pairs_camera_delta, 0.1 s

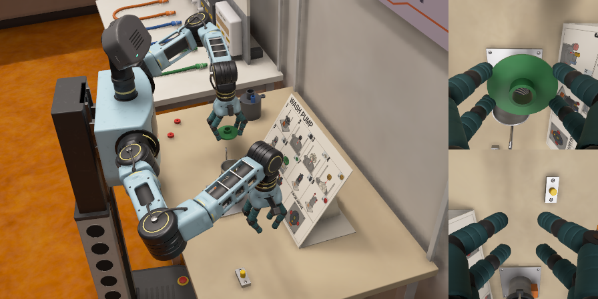R 107 192 1472, 4 78 62, -95 22 -21, 27, tips 19 -22 131, 19 21 131, -19 21 131, -19 -21 131. L 11 -60 1793, 4 78 63, 95 -23 22, 54, tips 19 34 131, 19 -36 131, -19 -36 131, -19 35 131. Base. Camera 1277, -4 -78 -62

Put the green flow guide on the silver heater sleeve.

R: position x=+0 y=+0 z=+0 grip=+1 thumb thumb_x=+0 thumb_y=+0 thumb_z=+0 index index_x=+0 index_y=+1 index_z=+0 middle middle_x=+0 middle_y=-1 middle_z=+0 ring ring_x=+0 ring_y=+0 ring_z=+0 | L: position x=+9 y=+40 z=-52 rotation rx=-0.3 ry=+0.1 rz=+0.0 grip=-14 thumb thumb_x=+0 thumb_y=-8 thumb_z=-1 index index_x=+0 index_y=+14 index_z=-2 middle middle_x=+0 middle_y=+15 middle_z=-2 ring ring_x=+0 ring_y=-13 ring_z=-2
